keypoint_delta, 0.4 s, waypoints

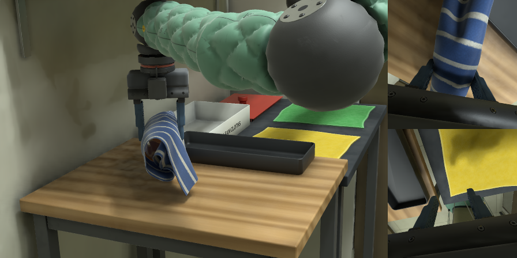R 237 286 1231, 0 100 0, 43 0 90, 55. L -74 304 1041, 0 100 1, 100 0 0, 63. Camera 1260, -1 28 96, 100 4 0

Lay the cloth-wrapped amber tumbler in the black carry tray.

R500500500 L523500498487500523513500478
